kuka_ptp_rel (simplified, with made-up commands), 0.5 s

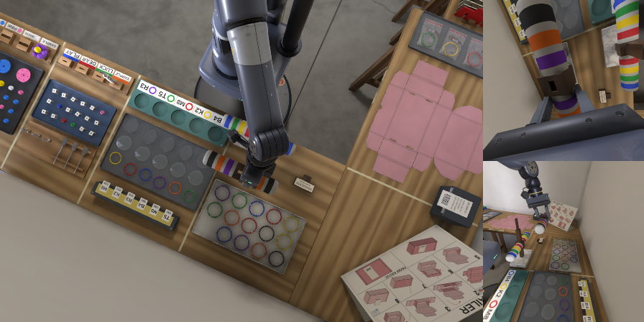R joints -38 14 97 -15 54 -45, 420 223 314, 34 -1 -94, -94 -1 -34, 43. Torso joints 541. Base. Camera 441 212 1108, -6 -4 -100, -43 91 -1

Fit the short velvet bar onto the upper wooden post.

PTP_REL {A1 -6.53, A2 -10.23, A3 3.81, A4 -0.38, A5 7.10, A6 4.63}
GRIP(33.7)
